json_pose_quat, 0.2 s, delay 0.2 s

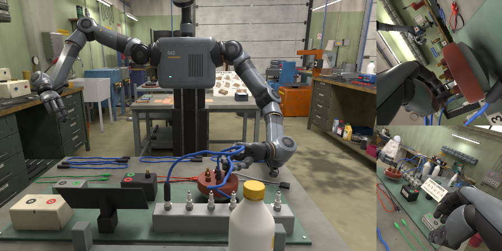R 425 -473 227, 16 38 -91, 81 48 34, 24, tips 17 27 124, 25 67 124, 6 67 124, -13 40 67. L 642 182 130, 86 -49 -10, 48 87 -15, 7, tips 16 -41 123, 25 -65 125, 6 -64 125, -14 -43 56. Base. Camera 1361 106 473, -96 -8 -28, -8 100 -1
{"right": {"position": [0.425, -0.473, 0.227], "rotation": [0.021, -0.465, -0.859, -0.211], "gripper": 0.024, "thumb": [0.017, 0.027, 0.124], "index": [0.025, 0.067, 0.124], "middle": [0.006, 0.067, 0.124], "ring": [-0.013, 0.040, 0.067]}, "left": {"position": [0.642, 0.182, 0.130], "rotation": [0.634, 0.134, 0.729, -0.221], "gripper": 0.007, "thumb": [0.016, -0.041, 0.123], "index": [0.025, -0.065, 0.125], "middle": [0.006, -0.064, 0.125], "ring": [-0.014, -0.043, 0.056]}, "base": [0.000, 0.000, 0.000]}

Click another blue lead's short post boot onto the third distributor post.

{"right": {"ring": [-0.013, 0.040, 0.066]}, "left": {"position": [0.642, 0.182, 0.127], "gripper": 0.000, "thumb": [0.022, -0.074, 0.105], "index": [0.023, -0.045, 0.117], "middle": [0.006, -0.047, 0.116], "ring": [-0.013, -0.042, 0.057]}}
